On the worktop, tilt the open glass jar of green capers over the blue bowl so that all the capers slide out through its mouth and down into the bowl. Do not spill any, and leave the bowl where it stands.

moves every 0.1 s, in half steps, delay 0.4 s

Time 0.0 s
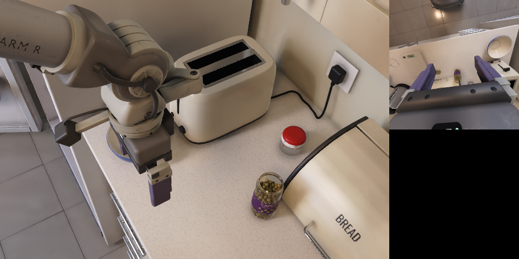C553 R488640335500600500449500586094e430534296

hold
R500504500
R500516500e500516500
R500534500e500534500
R498554499e502552501
R498566499e503560502
R498566499e503560502
R500562500e502558501
R500558500e500558500
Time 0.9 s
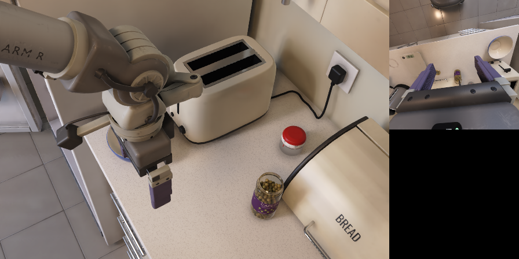C553 R488644335500600500449500586094e430538296

R500556500e500558500
R500556500e500558500
R500554500e498556499
R500548500e497554498
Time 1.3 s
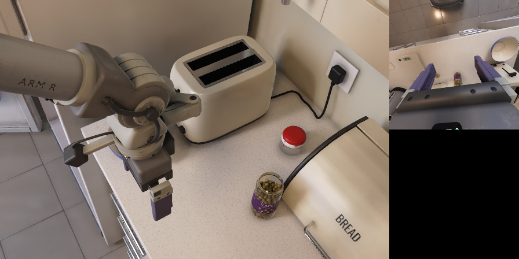C553 R488654335500600500449500586094e430547296

R498536499e495546496
hold
hold
R500502500
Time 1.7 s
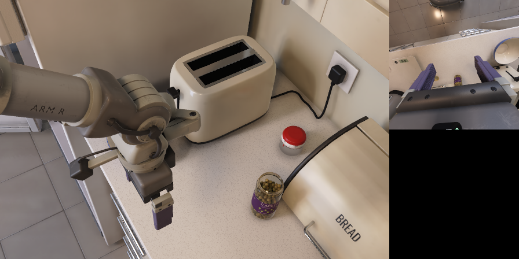C553 R488663335500600500449500586094e430555296

hold
hold
R505506504502500497500
R511510506505502491500
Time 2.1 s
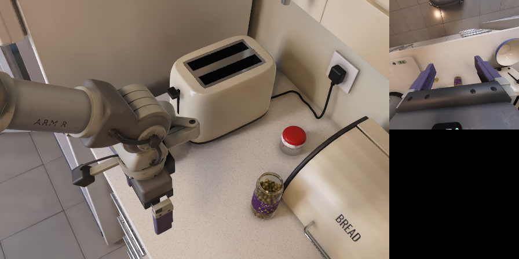C553 R488665335500600500449500586094e429559296

R525522514508502483500
R537534521512504474500
R549546531517506465500
R559554535520508458500
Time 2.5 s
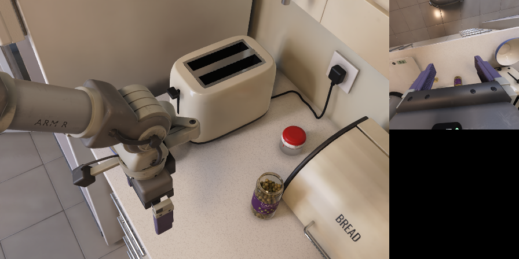C553 R488666335501600501449500586094e430559296

R563558539521508453500
R565560540524508450500
R565560540524508450500
R563560539525508448500
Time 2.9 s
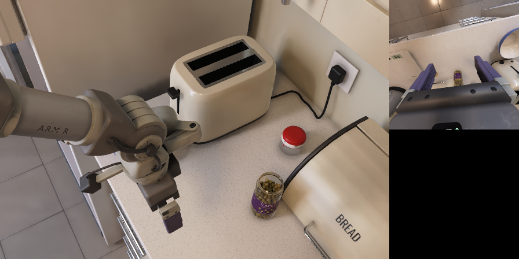C553 R495672339516598507451502587094e431560298

R563558539525508448500
R563558539524508450500
R563554539524508450500
R563554539524508450500
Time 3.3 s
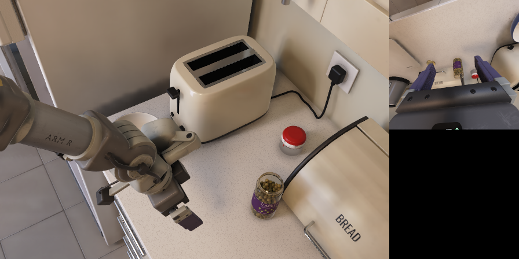C553 R505681345540590517456503590094e431566307

R565552538523508447500
R565550538523508447500
R566548536523508447500
R567546534523508447500
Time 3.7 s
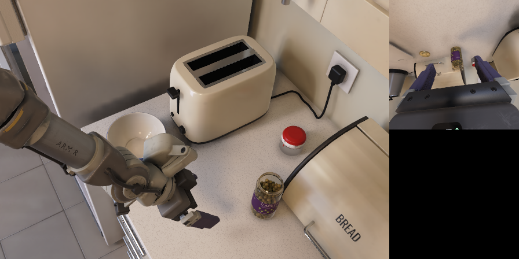C553 R514690350562575525461502592094e431577322

R565544530521508453500
R560540527518506458500
R551532522513504470500
R541524516
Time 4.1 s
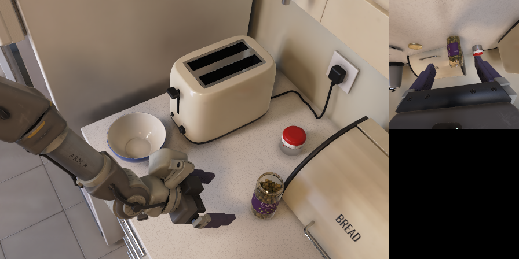C553 R523697355578556529464501593094e431591333

R525514510
hold
hold
R502500501
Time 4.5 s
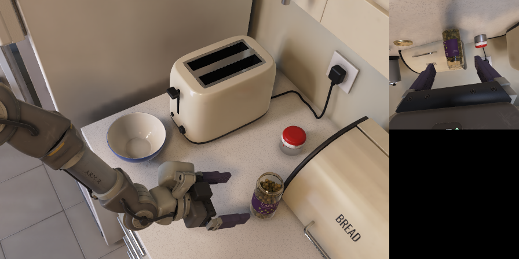C553 R533704360588536530467500595094e432613341

hold
hold
R510502503
R527506508
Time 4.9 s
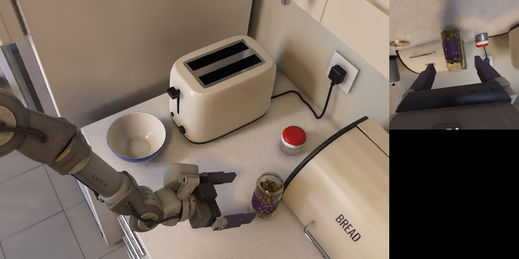C553 R535704360589534531468500595094e433616341

R552516518
R576524526
R588528530
R589530532
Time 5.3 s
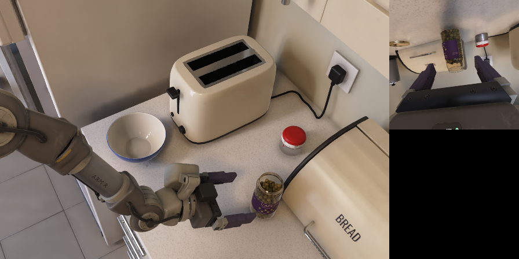C553 R536705361589534531468500595094e434617341

R580528527
R567524522
R548518517
R531510512
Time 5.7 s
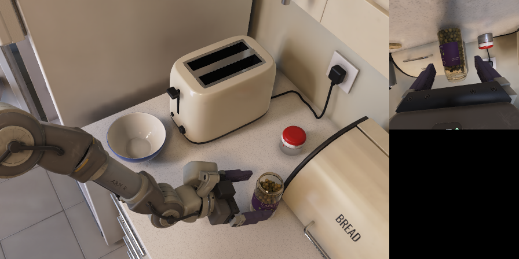C553 R548709365589534530468500595094e439626337

hold
R508502503
hold
R500500500500500500460
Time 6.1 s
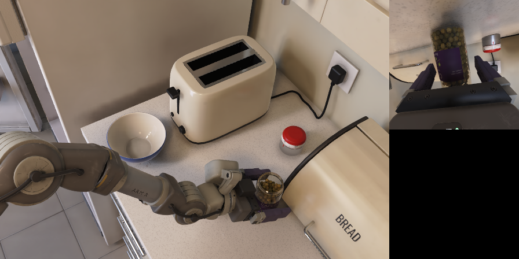C553 R556712368589534530468500595094e443634334

R500498500500500500460
R500498500500500500460
hold
R500500500500500500460
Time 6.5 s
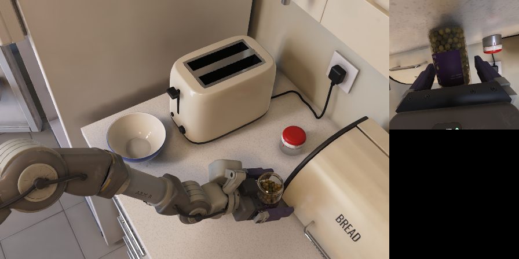C553 R558713368589534530468500595094e444637332

R498500499500500500460
R498500499500500500490
R498500499500500500490
R498500499500500500490
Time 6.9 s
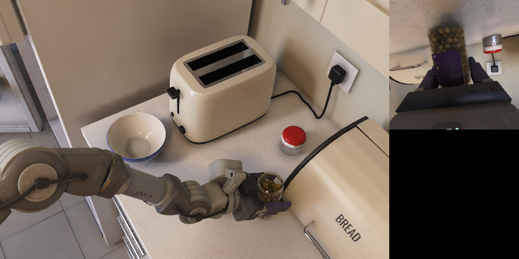C553 R558712368589534530468500595065e444637332

hold
hold
hold
hold
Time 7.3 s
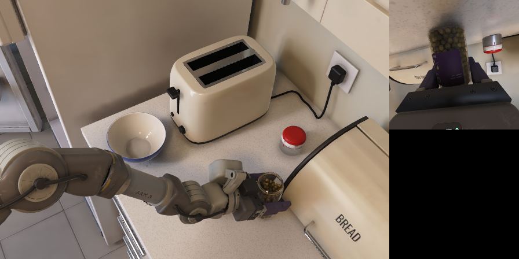C553 R558712368589534531468500595065e444637332

R497494498
R492484497
R473470492
R450454489498500499500
R417448483492498497500
R391446481486494495500
R371450483478490493500e415404558
R361454486472488491500
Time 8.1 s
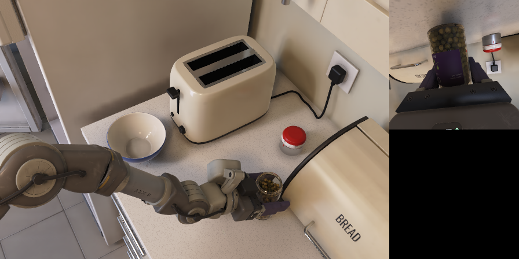C553 R555710367589534531467500595065e443632334

R357462495464486487500
R358466504461484485500
R361472513458482482500
R366476522455482483500
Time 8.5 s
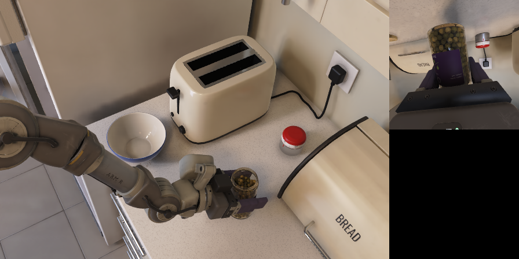C553 R538703365588534532463509593065e432617342

R373480536454480482500
R380486546454482482500
R388492562454480482500
R400498577456482481500
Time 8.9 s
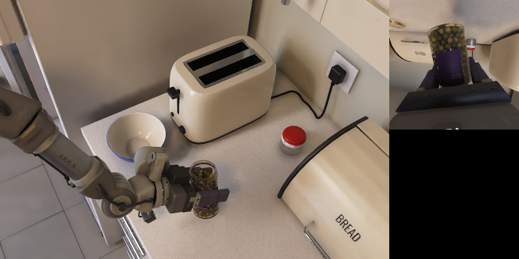C553 R516699367588535532457531585065e414610351

R417504590458482482500
R439510595464484485500
R462510582471488488500e426556514
R481510561481492492500e448546508
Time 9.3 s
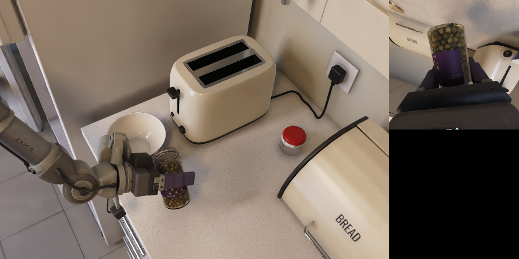C553 R499697375588535533453554570065e395611357

R490506535488494496500e474532505
R495502519e486516502
Re494506501
hold
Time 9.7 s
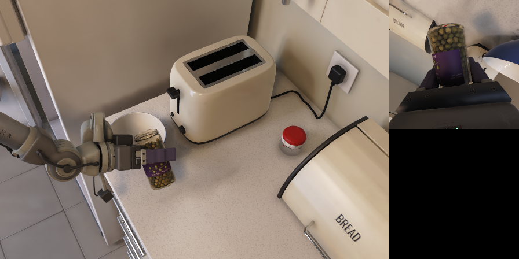C553 R492699387588534533452567557065e383617359

hold
R498498499
hold
hold
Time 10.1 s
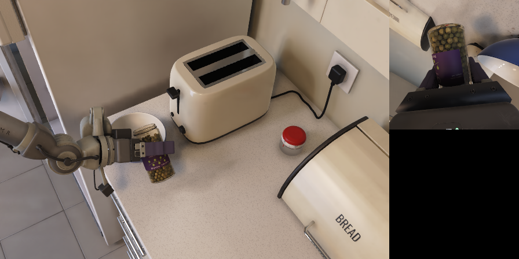C553 R492700390588534534452570553065e380621360

hold
R500496497
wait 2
R498498499
R498498499
hold
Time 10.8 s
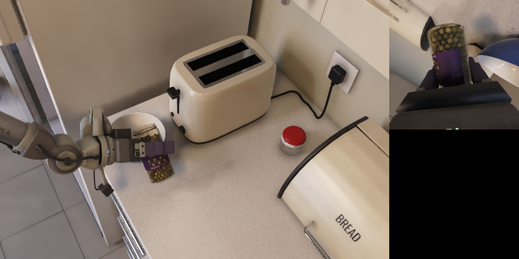C553 R492700390588534534452570553065e380621360

hold
R500498500494498498500
R500496500489496494500
R502496501479492491500
R502496504470488487500
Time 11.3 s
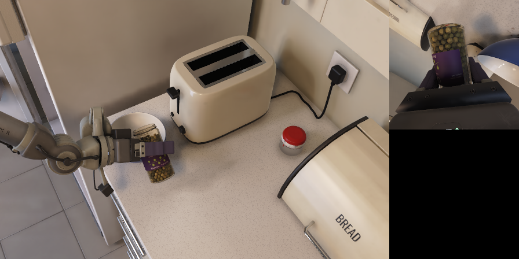C553 R492700390588534534452570553065e380621360

R504496505461486485500
R504496508455484483500
R503496510454482482500
R503494512454482482500
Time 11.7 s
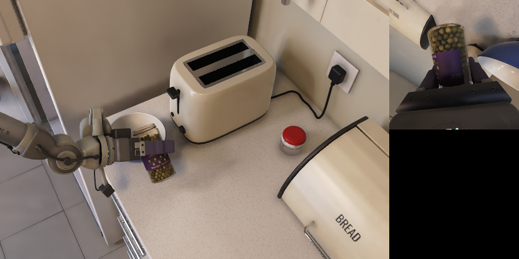C553 R492700390588534534453574548065e379622360

R503494512454482482500
R502492514454482482500
R499494514452482480500
R499492514452482480500
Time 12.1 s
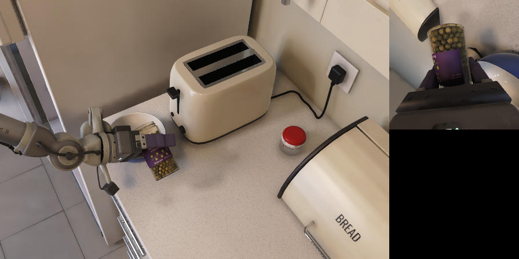C553 R493699392588534533457588522065e375628360

R498492516454482482500
R498492516456482481500
R498494516459484484500
R499496514464486485500
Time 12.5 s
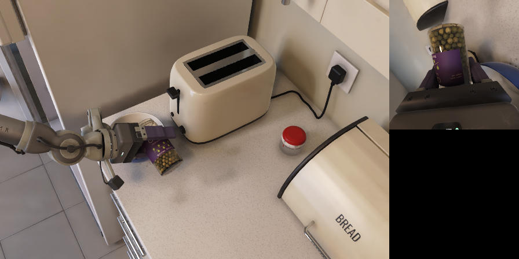C553 R493699394588534533465594496065e371633360

R497496513465488486500
R497494513468488485500
R497494513469488484500
R496492515472488484500
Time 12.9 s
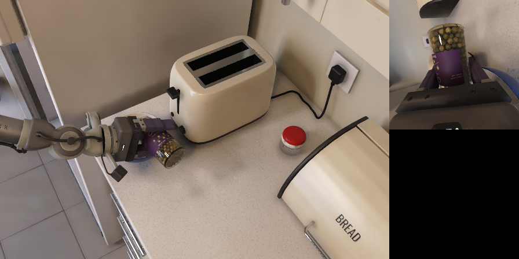C553 R493698397588534533475593472065e369638360

R495492514471488482500
R496490512472490484500
R496490512472490481500
R496488512472490481500
